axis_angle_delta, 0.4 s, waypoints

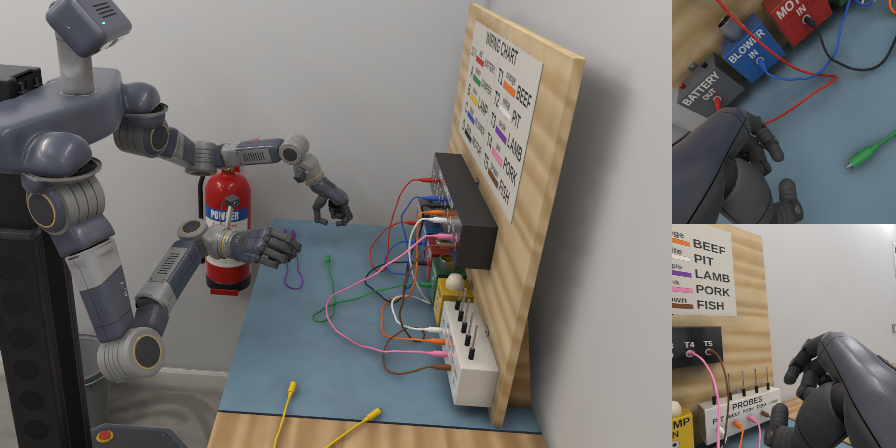R 490 -74 193, 93 2 -37, 29 -67 68, 11, tips 18 29 107, 18 66 108, 6 43 75, -10 40 66, -21 39 60. L 547 344 71, -1 -1 -100, -100 2 1, 10, tips 17 -29 106, 18 -64 107, 7 -44 74, -10 -40 66, -21 -39 60. Base. Camera 560 -1211 786, 0 91 -41, 100 3 7

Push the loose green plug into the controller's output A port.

right position: 0.0 -0.1 0.0; gripper: 1.1; thumb: 0.0 0.0 0.0; index: 0.0 0.0 0.0; middle: 0.0 0.0 0.0; ring: 0.0 0.0 0.0; little: 0.0 0.0 0.0
left position: 0.0 0.1 -0.5; rotation: 0.27 0.03 0.96 1.3; thumb: 0.0 0.1 0.0; index: 0.0 0.0 0.0; middle: 0.0 0.0 0.0; ring: 0.0 0.0 0.0; little: 0.0 0.0 0.0
base: 0.0 0.0 0.0
